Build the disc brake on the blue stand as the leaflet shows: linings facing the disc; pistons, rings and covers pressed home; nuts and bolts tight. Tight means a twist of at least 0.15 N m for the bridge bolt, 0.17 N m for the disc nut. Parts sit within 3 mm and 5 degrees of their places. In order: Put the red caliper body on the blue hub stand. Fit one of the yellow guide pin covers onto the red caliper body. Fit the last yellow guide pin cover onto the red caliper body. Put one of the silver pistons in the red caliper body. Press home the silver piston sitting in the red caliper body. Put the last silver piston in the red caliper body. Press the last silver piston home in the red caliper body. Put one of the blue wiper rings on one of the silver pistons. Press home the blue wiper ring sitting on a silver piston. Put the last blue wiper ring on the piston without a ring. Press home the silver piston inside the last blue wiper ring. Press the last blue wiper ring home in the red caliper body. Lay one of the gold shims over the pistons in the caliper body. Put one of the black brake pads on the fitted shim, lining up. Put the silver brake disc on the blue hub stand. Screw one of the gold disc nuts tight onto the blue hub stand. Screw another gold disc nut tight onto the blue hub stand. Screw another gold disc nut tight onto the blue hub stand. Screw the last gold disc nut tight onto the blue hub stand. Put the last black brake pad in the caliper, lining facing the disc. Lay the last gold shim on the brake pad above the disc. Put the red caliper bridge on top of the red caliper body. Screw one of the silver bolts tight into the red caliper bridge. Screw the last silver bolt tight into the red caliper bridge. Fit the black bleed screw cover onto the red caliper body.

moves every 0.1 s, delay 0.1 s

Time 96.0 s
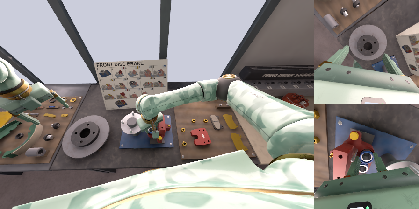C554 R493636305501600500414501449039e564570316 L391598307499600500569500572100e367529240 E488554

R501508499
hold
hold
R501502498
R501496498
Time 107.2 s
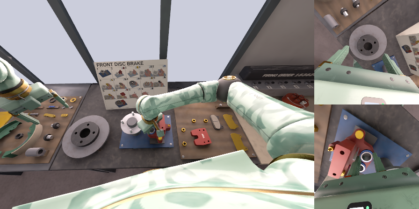C554 R493637305500600501427501431035e564572315 L391598307499600500569500572100e367529240 E488554

R500511500
R501512500
R501513500
hold
hold
R500503500
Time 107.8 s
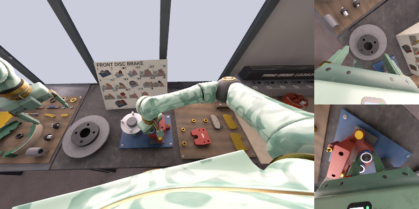C554 R493637305500600501427501431035e564572316 L391598308499600500569500572100e367529241 E488554

R500496500
R500494500
R501494499
hold
hold
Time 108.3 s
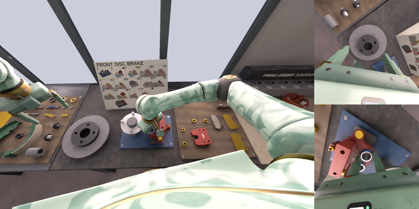C554 R493635305500600501427501431035e564571316 L391598307499600500569500572100e367529240 E488554

hold
R500484500
R500467500e500481507
R501458500
R505459499500502499540
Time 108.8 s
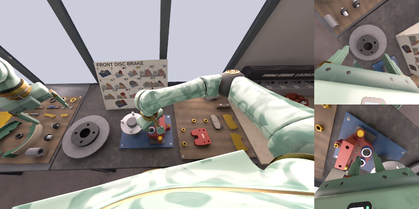C554 R493627305500600501427500431035e565567317 L391598307500600500569500572100e367529240 E488554

R521471500500512499540
R540487501500522500540
R554502501500530500534
R560511500499534499500
R561514500499535499500
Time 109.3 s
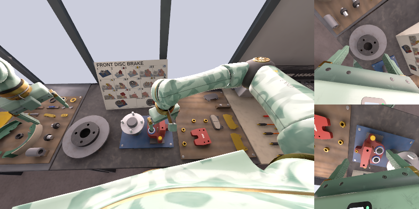C554 R510618305500600501408501460110e579556318 L391598307500600500569500572100e367529240 E488554

R561515500500535499500
R561515500500535499500
R562515498500534500500
R562514497500534500500
R561514496500534499500
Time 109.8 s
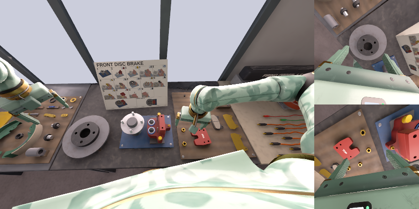C554 R543626305500600501403500523110e611556301 L391598307500600500569500572100e367529240 E488554

R560514494500534499500
R560514492500534499500
R560513490500534500500
R559513489500533500500
R559513487500533500500
